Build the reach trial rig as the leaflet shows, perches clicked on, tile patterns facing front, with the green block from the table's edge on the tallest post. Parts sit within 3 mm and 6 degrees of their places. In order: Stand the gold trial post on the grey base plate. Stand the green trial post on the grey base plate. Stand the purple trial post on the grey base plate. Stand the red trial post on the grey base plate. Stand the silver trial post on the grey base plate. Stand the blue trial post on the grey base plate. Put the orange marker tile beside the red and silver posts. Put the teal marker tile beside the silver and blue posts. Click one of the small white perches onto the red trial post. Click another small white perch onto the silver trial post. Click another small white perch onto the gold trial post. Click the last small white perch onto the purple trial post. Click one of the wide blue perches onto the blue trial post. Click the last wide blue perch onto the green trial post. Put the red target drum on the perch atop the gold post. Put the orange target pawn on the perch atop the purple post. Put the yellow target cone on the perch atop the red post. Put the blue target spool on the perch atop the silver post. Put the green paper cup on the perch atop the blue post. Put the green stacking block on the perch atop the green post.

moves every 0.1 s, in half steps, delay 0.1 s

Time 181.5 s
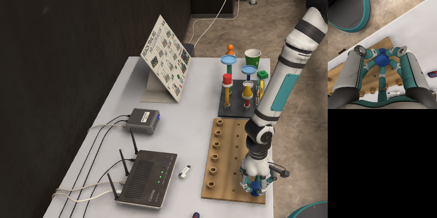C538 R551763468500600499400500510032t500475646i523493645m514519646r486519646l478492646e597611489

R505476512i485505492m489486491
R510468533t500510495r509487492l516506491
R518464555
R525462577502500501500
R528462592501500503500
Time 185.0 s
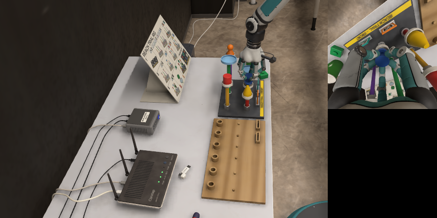C538 R569742609491600501401491510029t500476645i522493645m513518645r487518645l479492645e619604557

R502498496
R500498496
hold
hold
hold
R503508499
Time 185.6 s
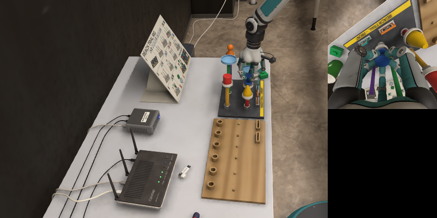C538 R569742609491600501401491510029t500477645i522493645m514518645r487518645l479493645e619604557

R504518502t500512494i482505491m488483489r511485491l519507490
R502514501t500504498i494502497m496494497r504495497l507502497
R503504499t500499500i501500500m500501500r500501500l500499500
hold
Rt500499500m500500499r500500499l499500500
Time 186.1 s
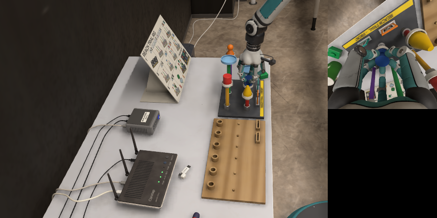C538 R569745609491600501401491510033t500475645i524492645m515519646r486519646l477492646e618605558

R501500498i500500499m500500499r500500499
Rt500497500i502499500m501502500r498502500l498500500
Rt500496500i504498500m503503500r497503500l496499499
Rr498503500
Rm503504500r498504500l496499500
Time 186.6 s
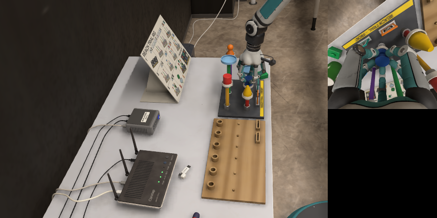C538 R569745609491600501401491510039t500471645i526491645m516521646r484522645l474491645e618606558

Rt500498501i503500501r498503501l496499501
R503490499t500498501m501503501r498503501
R503478499t500498501i502500501m501502501
R510470507t500495501i505498501m503504501r497504501l495498501
R521468520t500492500i508497500m504507500r495506500l492497500
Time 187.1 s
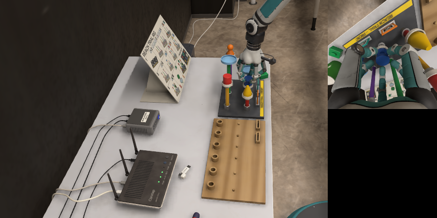C538 R569742609491600501401491510047t500468646i530491646m519525646r482526646l470490646e620604557

R534468539501500498500t500490500i510496500m506509500r494509500l490497500
R546470559499500497500t500489500i511496500m507509500r493509500l489497500
R547474577499500497500t500489500i511496500m507509500r493510500l489497500
R540484590500500496500t500489500i511497500m507509500r493509500l489496500
R526494596500500496500
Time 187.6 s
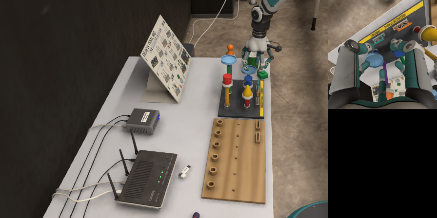C538 R580735627494600501401494510081t500451647i546485646m529539647r472539647l454485646e625605562

R513504598500500496500
R508508600m501502500
R507506601502500496500
R510506601500500496500
R513508598500500496500
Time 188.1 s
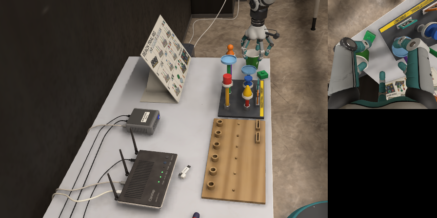C538 R583736652497600500401497510089t500447647i550484646m531543647r469542646l450483646e624620578

R514518592
R515530583501500498500
R512538563
R508536536503500499500
R503524515
